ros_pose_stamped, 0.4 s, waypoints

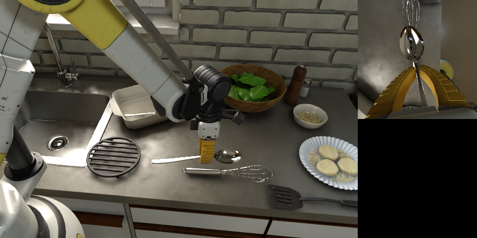R 432 334 1003, 0 -1 -100, 13 -99 1, 7. Camera 411 -208 1620, -8 75 -65, 99 10 0
pose: {position: {x: 0.4320, y: 0.3339, z: 1.0030}, orientation: {x: 0.998, y: 0.064, z: 0.000, w: 0.003}}
gripper: {position: 0.0074}

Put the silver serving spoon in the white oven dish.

pose: {position: {x: 0.3523, y: 0.4759, z: 1.0234}, orientation: {x: 0.994, y: 0.110, z: -0.002, w: -0.002}}
gripper: {position: 0.0073}
